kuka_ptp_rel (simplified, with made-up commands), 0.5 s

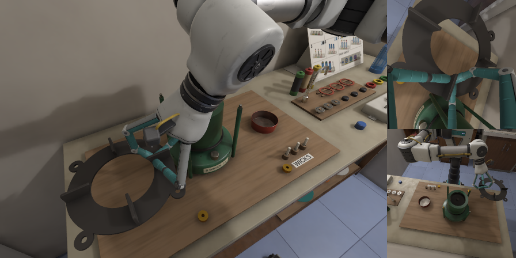R joints 99 8 -83 104 -105 73 -78, 441 252 995, 30 43 -85, 95 -11 28, 0, tips 0 -8 164, 3 4 166, -5 5 166. Torso joints 302. Camera 182 271 1322, 65 -32 -69, -48 -88 -5

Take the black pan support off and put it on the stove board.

PTP_REL {A1 -8.49, A2 -0.94, A3 -8.57, A4 0.30, A5 -12.77, A6 -6.30, A7 3.91}
GRIP(29.2)
